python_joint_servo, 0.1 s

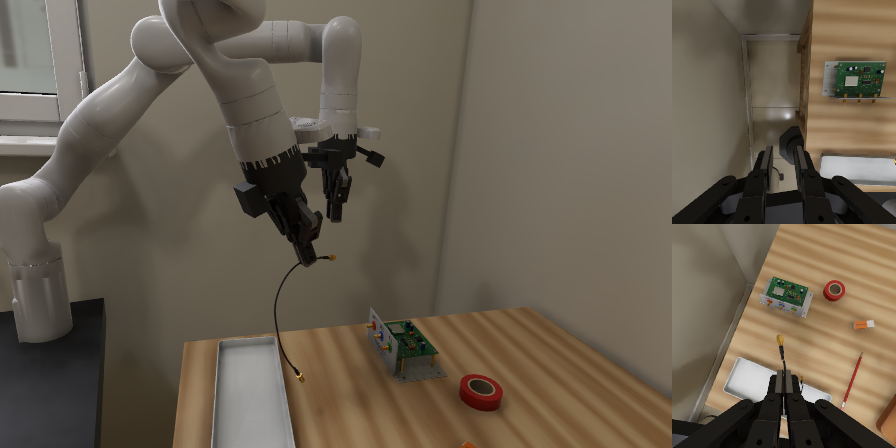R joints -37 23 -90 106 43 62 123, 448 -155 232, 37 6 -93, 15 -99 0, 1. L joints 27 44 3 42 -2 94 -14, 604 64 225, 0 0 -100, -19 -98 0, 24. Camera 237 -654 425, 44 85 -28, 89 -45 5
right.servo_j([-0.653, 0.408, -1.571, 1.847, 0.758, 1.087, 2.139])
right.gripper.move(0.001)
left.servo_j([0.469, 0.762, 0.051, 0.731, -0.037, 1.645, -0.249])
left.gripper.move(0.024)

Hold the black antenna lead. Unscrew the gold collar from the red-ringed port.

right.servo_j([-0.817, 0.460, -1.717, 1.885, 0.713, 1.137, 2.274])
right.gripper.move(0.000)
left.servo_j([0.469, 0.763, 0.051, 0.730, -0.037, 1.646, -0.248])
